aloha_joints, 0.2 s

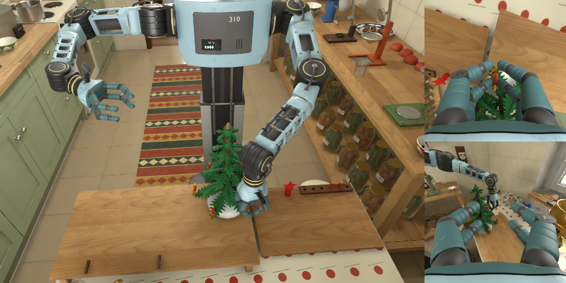R joints 103 106 -112 114 163 -55 -1, 419 -292 479, 42 89 -21, 91 -42 0, 50, tips 19 -33 131, 19 33 131, -19 33 131, -19 -33 131. L joints 73 9 -94 50 81 -74 153, 565 71 196, 0 0 -100, 34 -94 0, 5, tips 19 11 131, 19 -11 131, -19 -11 131, -19 11 131. Torso joints 851. Base. Camera 1088 -27 948, -74 -2 -67, 0 100 -2
[1.269, 0.156, -1.642, 0.877, 1.411, -1.292, 2.667, 0.05, 0.019, 0.011, 0.131, 0.019, -0.011, 0.131, -0.019, -0.011, 0.131, -0.019, 0.011, 0.131, 1.791, 1.850, -1.951, 1.995, 2.853, -0.956, -0.013, 0.45, 0.019, -0.033, 0.131, 0.019, 0.033, 0.131, -0.019, 0.033, 0.131, -0.019, -0.033, 0.131, 0.851, 0.000, 0.000, 0.000]

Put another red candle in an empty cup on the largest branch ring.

[1.264, 0.155, -1.645, 0.886, 1.406, -1.287, 2.675, 0.05, 0.019, 0.011, 0.131, 0.019, -0.010, 0.130, -0.019, -0.007, 0.130, -0.019, 0.007, 0.130, 1.791, 1.849, -1.953, 1.991, 2.855, -0.958, -0.016, 0.45, 0.019, -0.033, 0.131, 0.019, 0.033, 0.131, -0.019, 0.032, 0.131, -0.019, -0.033, 0.131, 0.851, 0.000, 0.000, 0.001]
